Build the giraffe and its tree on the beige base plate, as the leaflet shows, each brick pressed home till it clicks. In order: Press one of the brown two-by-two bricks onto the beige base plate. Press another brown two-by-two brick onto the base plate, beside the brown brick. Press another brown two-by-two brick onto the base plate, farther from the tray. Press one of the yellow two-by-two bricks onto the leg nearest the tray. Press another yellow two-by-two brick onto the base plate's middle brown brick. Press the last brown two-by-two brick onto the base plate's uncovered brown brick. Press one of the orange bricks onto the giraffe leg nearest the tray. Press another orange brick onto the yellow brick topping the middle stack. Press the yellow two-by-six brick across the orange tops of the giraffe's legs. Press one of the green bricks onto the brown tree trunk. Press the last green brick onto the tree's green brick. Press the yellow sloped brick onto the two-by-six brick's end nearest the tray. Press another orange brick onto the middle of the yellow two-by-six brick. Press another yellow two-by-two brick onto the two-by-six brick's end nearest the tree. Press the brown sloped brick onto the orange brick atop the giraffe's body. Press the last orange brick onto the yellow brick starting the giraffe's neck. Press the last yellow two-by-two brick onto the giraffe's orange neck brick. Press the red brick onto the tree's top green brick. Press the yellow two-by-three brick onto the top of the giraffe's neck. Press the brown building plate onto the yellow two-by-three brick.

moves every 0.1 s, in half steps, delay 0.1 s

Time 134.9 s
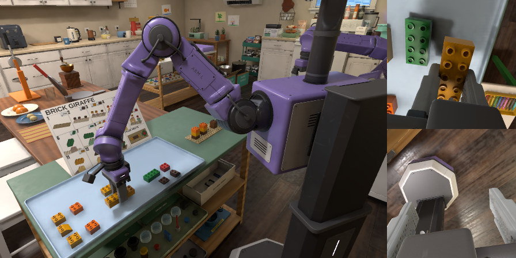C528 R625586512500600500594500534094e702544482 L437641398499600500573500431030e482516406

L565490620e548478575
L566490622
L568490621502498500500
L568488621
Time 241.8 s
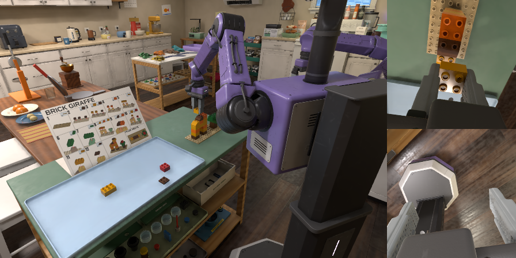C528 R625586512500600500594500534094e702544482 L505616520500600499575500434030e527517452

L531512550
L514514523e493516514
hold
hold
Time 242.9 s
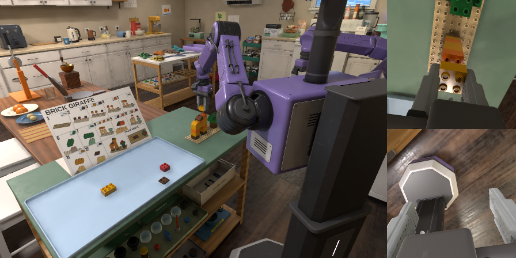C528 R625586512500600500594500534094e702544482 L510618529500600500576500435030e526522457

L500520498
L500528498
L500524500
L500518500
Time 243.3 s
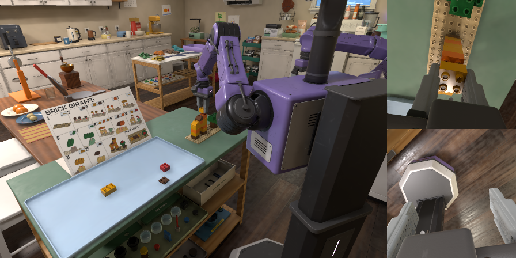C528 R625586512500600500594500534094e702544482 L510621529500600500576500435030e526523458

L500512500
L500510500
L500510500
L500510500
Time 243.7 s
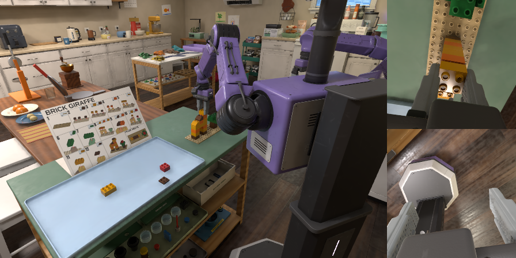C528 R625586512500600500594500534094e702544482 L510623529500600500576500435030e526524459

L500514500
L500518498
L500522498
L500520498
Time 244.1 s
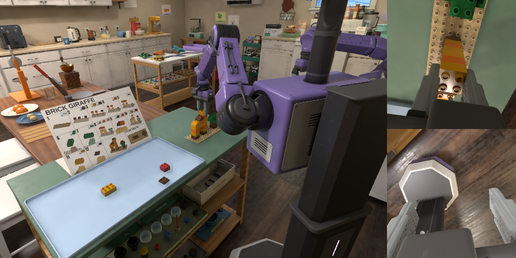C528 R625586512500600500594500534094e702544482 L510624529500600500576500435030e525525459

hold
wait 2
L500510500
L500502500498500500514
L500500500
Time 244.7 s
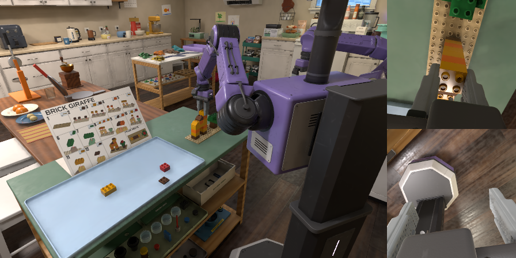C528 R625586512500600500594500534094e702544482 L510624529500600501576500435030e525525459

hold
hold
hold
hold
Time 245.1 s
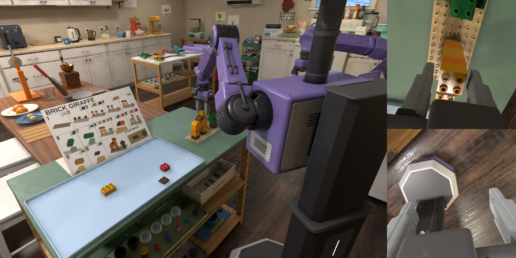C528 R625586512500600500594500534094e702544482 L510624529500600500576500435044e525525459

L498500500
hold
hold
hold
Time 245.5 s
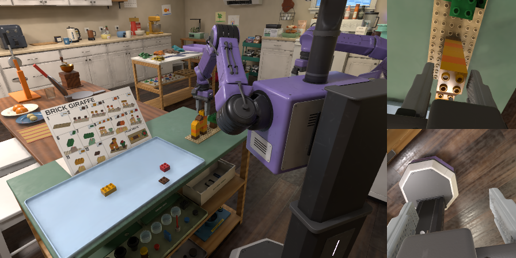C528 R625586512500600500594500534094e702544482 L510624529500600500576500435044e525525459

L500480498
L496460493
L484442471500502500500
L469442444
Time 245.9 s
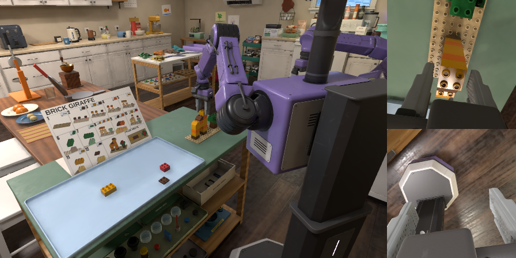C528 R625586512500600500594500534094e702544482 L510622529500600500576500435044e526523458

L453466413
L442496395500502500500
L436526386e474460447
L436540384498504500500e470470454
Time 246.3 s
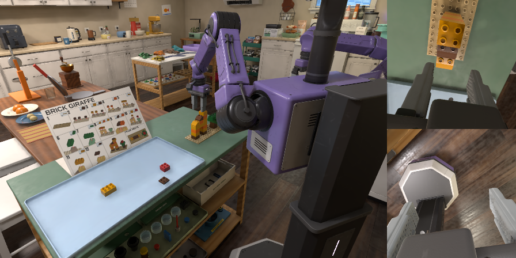C528 R625586512500600500594500534094e702544482 L503615516500600501575501434044e523514449

L436546386498504500500e467478459
L438546386e462484462
L439548388500502500500e458488463
L438548386500502500500e454492466
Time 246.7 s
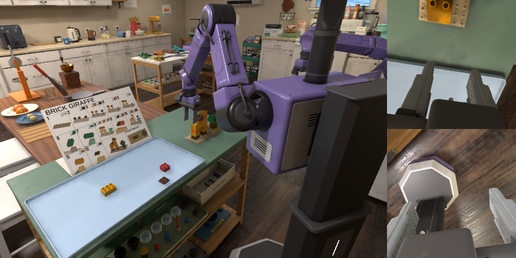C528 R625586512500600500594500534094e702544482 L492622497500600500574500432044e517510441

L439548388500504500500
L439548388
L439548388498504500500
L439548388
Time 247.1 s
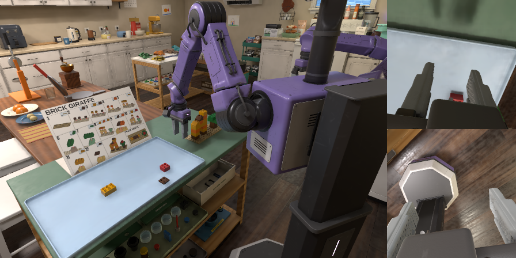C528 R625586512500600500594500534094e702544482 L482630477500600501573500431044e508508434

L439546392
L443544397500502500500
L454534415
L465526437
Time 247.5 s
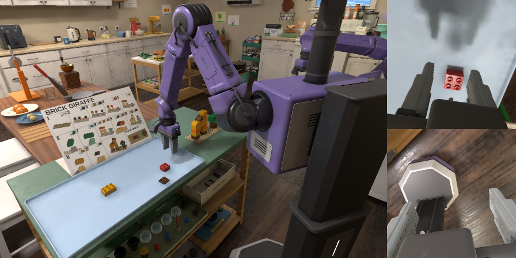C528 R625586512500600500594500534094e702544482 L471639459501600500572500430044e498510428

L481514466
L490506486499500502500
hold
hold
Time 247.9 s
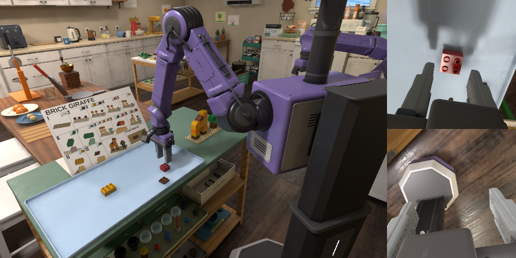C528 R625586512500600500594500534094e702544482 L467642450501600501571500430044e493512424

hold
L500512500500500500497
L500526500500498500496
L500544500500498500497
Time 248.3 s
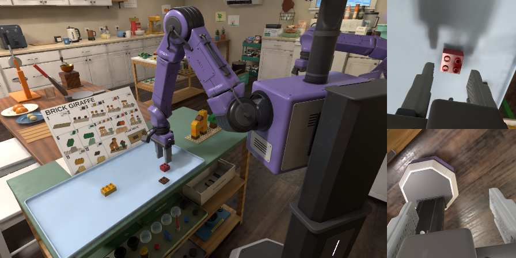C528 R625586512500600500594500534094e702544482 L467642450500600500571500430041e493512425

L498552500
L500550500
L500540500
L500524500
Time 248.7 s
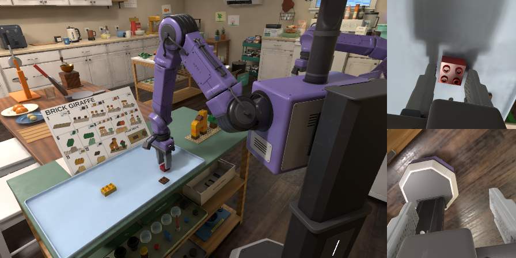C528 R625586512500600500594500534094e702544482 L466650451500600500572500430038e488517430

hold
hold
L500500500500500500497
L500500500500500500496
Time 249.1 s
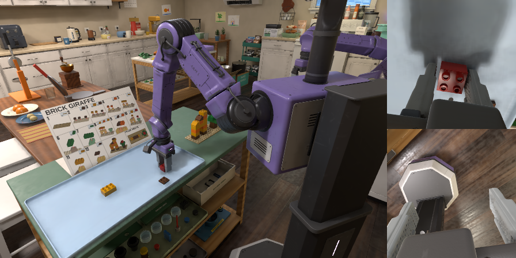C528 R625586512500600500594500534094e702544482 L467653451500600500572500430038e486519431

hold
L500500500500500500497
hold
L500500500500500500497
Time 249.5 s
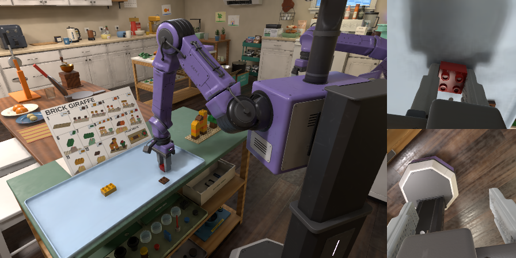C528 R625586512500600500594500534094e702544482 L467654451500600500572500430031e486519431

hold
hold
L500500500500500500496
L500500498500500500508
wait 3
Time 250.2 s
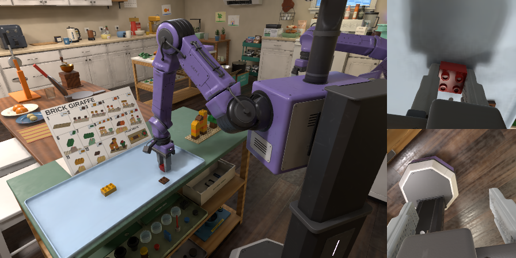C528 R625586512500600500594500534094e702544482 L466654450500600500572500430031e486519431

hold
L502480501500500500490
L503458503
L511428518
L524412537
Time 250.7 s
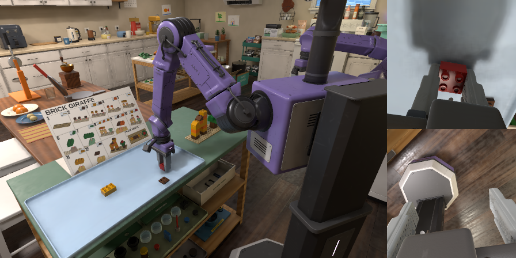C528 R625586512500600500594500534094e702544482 L467651451500600500572500430030e488517430

L541416566
L556430589e578468522
L563446604498498499500e573482535
L567452611500498498500e568488539
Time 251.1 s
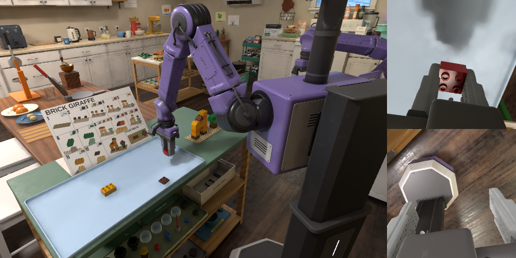C528 R625586512500600500594500534094e702544482 L472637460499600500572501430030e500509428

L567454611e558494533
L569454610502498500500
L569454608
L569454610
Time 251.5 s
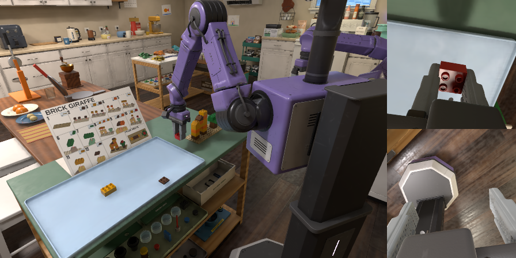C528 R625586512500600500594500534094e702544482 L484629478500600500573500431030e511507435

L567452611500498498500
L567452611
L567454611
L567458611502498500500
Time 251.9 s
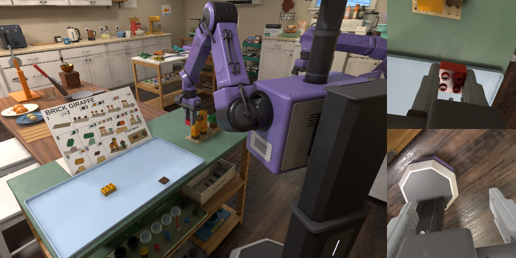C528 R625586512500600500594500534094e702544482 L495620497500600499574500432030e520509440

L568466613
L570474614502498500500
L573486616502498500500
L571496616e514560564
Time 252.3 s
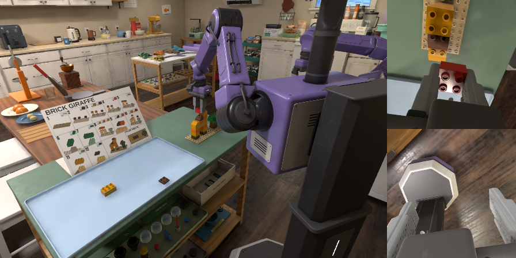C528 R625586512500600500594500534094e702544482 L507614516500600499574500433030e525514448

L570510614502498500500e499572568
L567524609e493586570
L557550595502498500500e490594566
L544570576502498500500e492596558
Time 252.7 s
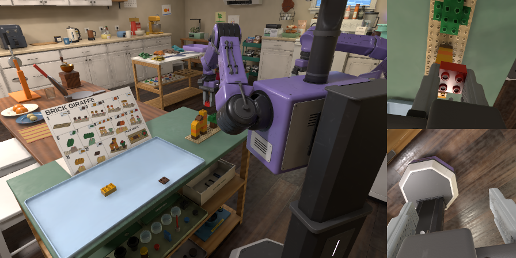C528 R625586512500600500594500534094e702544482 L519615536500600499575500434030e526526460

L527572549
L515558527
L505534511
hold
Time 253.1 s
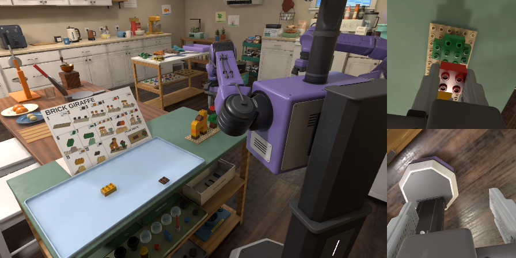C528 R625586512500600500594500534094e702545482 L526626546500600499575499434030e526540468

hold
hold
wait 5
L500510500
L500520502
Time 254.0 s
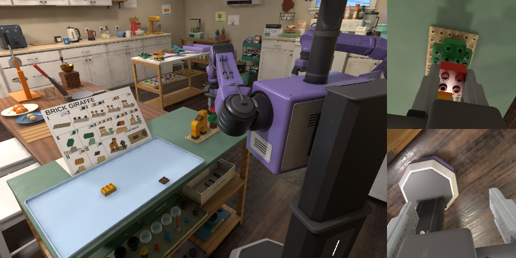C528 R625586512500600500594500534094e702544482 L526628547500600500575500434030e526541469

L500526502
L500524502
L500518500
L500512500
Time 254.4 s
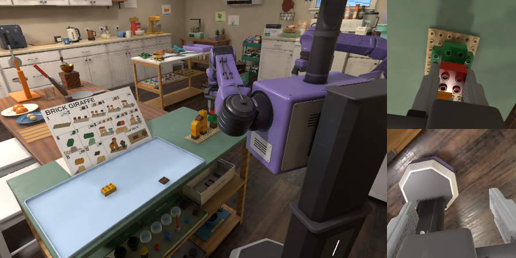C528 R625586512500600500594500534094e702544482 L526631547500600500575500434030e526543470

L500510500
L500510500
L500512500
L500514500
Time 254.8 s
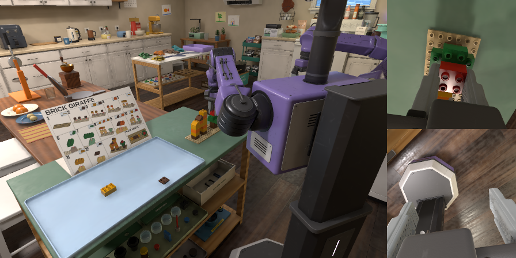C528 R625586512500600500594500534094e702544482 L526633547500600500575500434030e526544470

L500520500
L500524498
hold
L500520498
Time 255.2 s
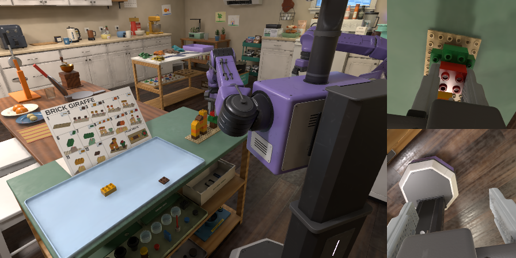C528 R625586512500600500594500534094e702544482 L526634547500600500576500434030e526545470

hold
L500520500498500499500
hold
hold
hold
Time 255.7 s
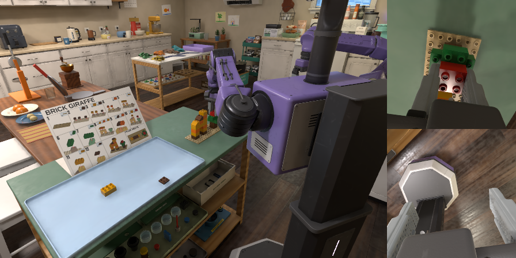C528 R625586512500600500594500534094e702545482 L526634547500600500576500434030e526546471

L500510500500500500500
L500502500500500500514
L500500500
hold
hold
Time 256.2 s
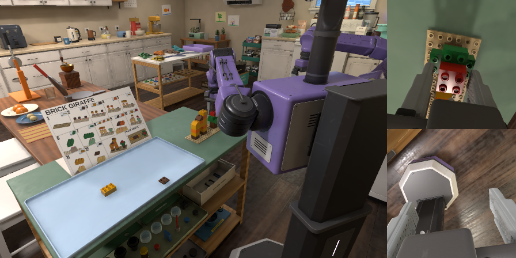C528 R625586512500600500594500534094e702545482 L526634547500600500576500434044e526545470

hold
hold
L500500500
hold
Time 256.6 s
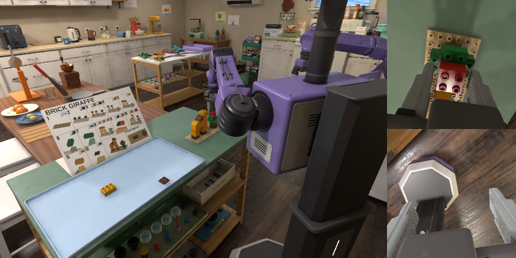C528 R625586512500600500594500534094e702544482 L526634547500600500576500434044e526545470

hold
hold
L500480498
L497456497
L488422486
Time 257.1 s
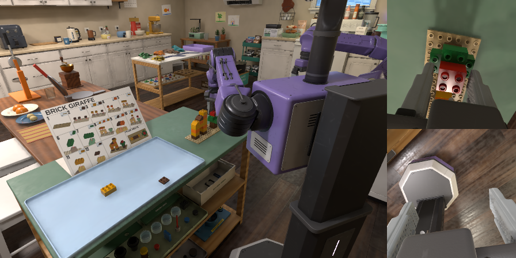C528 R625586512500600500594500534094e702544482 L526633547500600500576500434044e526544470

L476404471
L453410444
L435432422
L420462403
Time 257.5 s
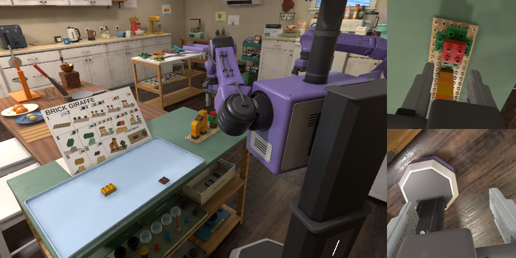C528 R625586512500600500594500534094e702544482 L522619543500600501576501434044e524533465

L413484394
L410498391
L408504391
L408510391
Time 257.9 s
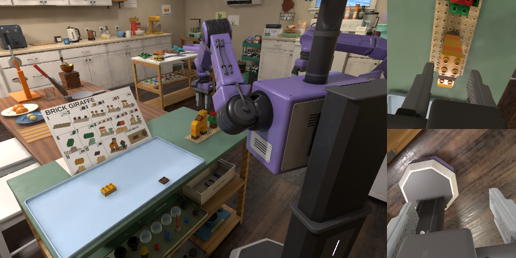C528 R625586512500600500594500534094e702544482 L508614526500600501576501435044e517519453

L409518393
L411526393
L411528393
L413530392
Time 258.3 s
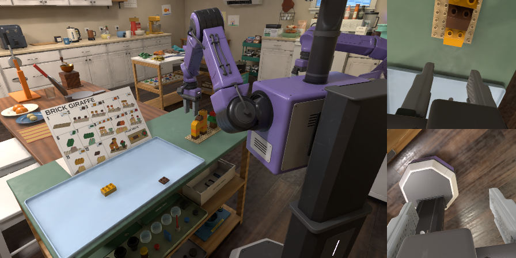C528 R625586512500600500594500534094e702545482 L493617508500600501575501434044e509513441

L413528392
L413528394498502500500
L411528395
L411530395
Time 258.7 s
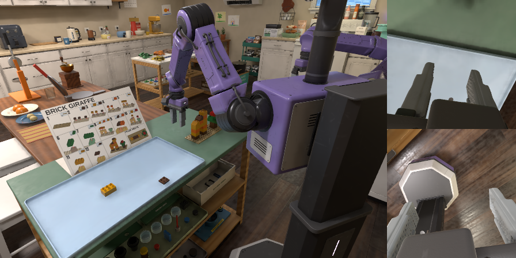C528 R625586512500600500594500534094e702545482 L478622490500600501575500434044e500510431

L411530395
L413528394
L413528394
L412528396
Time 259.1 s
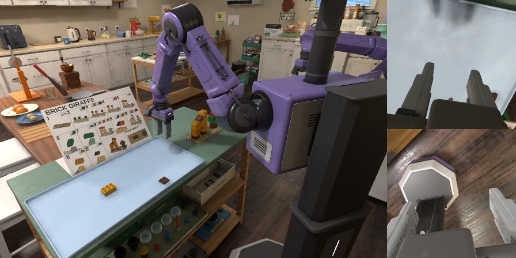C528 R625586512500600500594500534094e702545482 L463627472500600500575500434044e492511421

L411528395
L411528395e463520452
L411528395e471518466
L411528395e475518484
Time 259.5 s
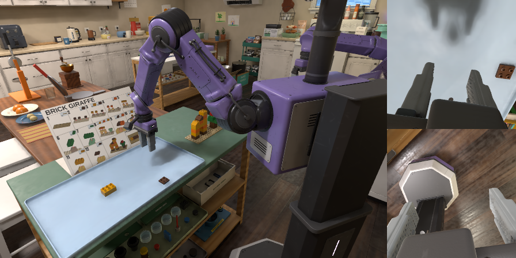C528 R625586512500600500594500534094e702545482 L448632454501600500575500434044e484514411

L411528395e478520495
L411528395e475524500
L412528396e471530501
L412526398e467534500
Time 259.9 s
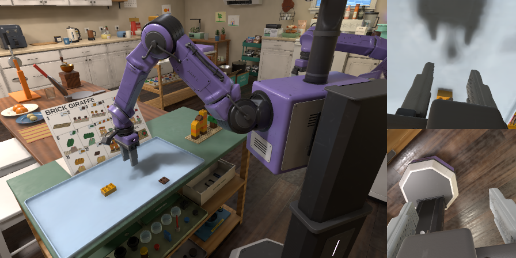C528 R625586512500600500594500534094e702545482 L433637436501600500575500434044e480518408

L418524403e466536494
L432520420e470532495
L452514442e478526493
L473508468
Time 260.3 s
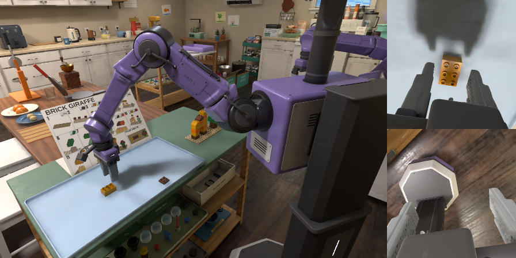C528 R625586512500600500594500534094e702544482 L419641419501600500575500434044e474524407

hold
hold
hold
L500512500500502500497
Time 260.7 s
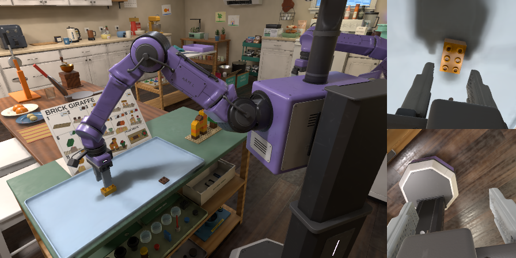C528 R625586512500600500594500534094e702544482 L416642415500600500575500434044e472526406

L500526500500502500496
L500544500
L498552500500500500497
L498550500
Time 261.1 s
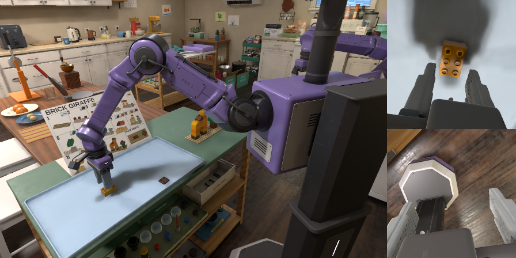C528 R625586512500600500594500534094e702544482 L416646415500600500574500433040e471528406

L500542500
hold
hold
L500502500
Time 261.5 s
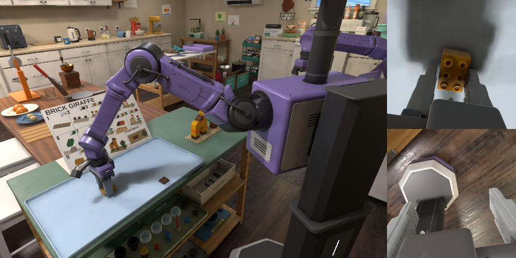C528 R625586512500600500594500534094e702544482 L415653415500600500574500433037e467533407

L502500500500500500497
hold
L500500500500500500497
L500500500
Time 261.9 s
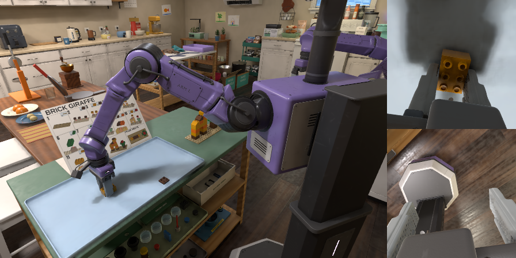C528 R625586512500600500594500534094e702544482 L416653415500600500574500433034e467533407

L500500500500498500497
hold
L500500500500500500500
L500500500500500500496
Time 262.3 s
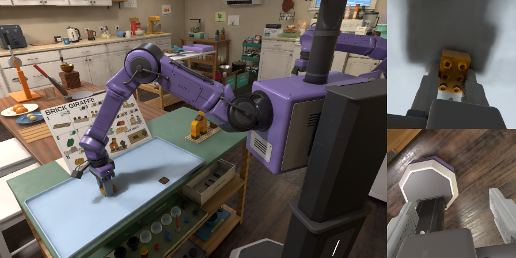C528 R625586512500600500594500534094e702544482 L416653415500600500575500434031e467533407

L500500500500500500508
L500500500500500500500
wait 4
L500480500500500500490
L503458503
L516428521
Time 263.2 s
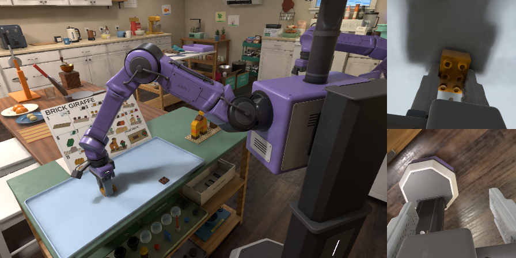C528 R625586512500600500594500534094e702544482 L416653415500600500575500434031e467533407

L533416541
L556426568
L574446587
L585464600
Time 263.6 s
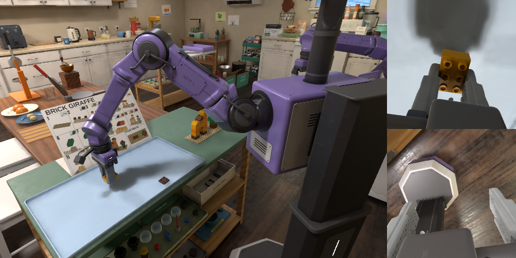C528 R625586512500600500594500534094e702544482 L420640421499600500575501434030e475523409

L588470604
L589472605e561464561
L589472605
L589472605
